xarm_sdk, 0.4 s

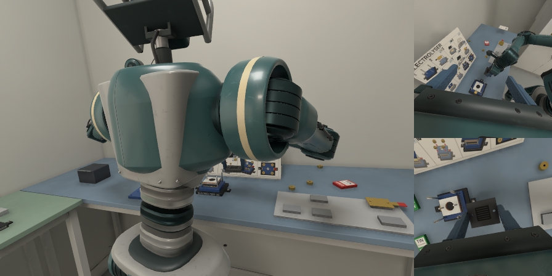R 391 47 127, 32 9 -94, 25 -97 0, 63. L 330 230 428, 48 -67 -56, -85 -51 -12, 110. Base. Camera -317 -357 419, 79 58 -20, 58 -81 -8
right.set_servo_cartesian([391.4, 47.0, 127.4, -179.8, -19.6, 14.7])
right.set_gripper_position(489)
left.set_servo_cartesian([330.5, 230.4, 428.0, -167.7, -54.9, -69.3])
left.set_gripper_position(850)
base.move(0.0, 0.0, 0.0)

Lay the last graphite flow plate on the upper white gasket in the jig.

right.set_servo_cartesian([393.3, 143.2, 118.5, -179.8, -20.2, 15.1])
right.set_gripper_position(449)
left.set_servo_cartesian([330.4, 230.5, 428.1, -167.7, -55.0, -69.3])
base.move(-0.1, 0.0, 0.0)
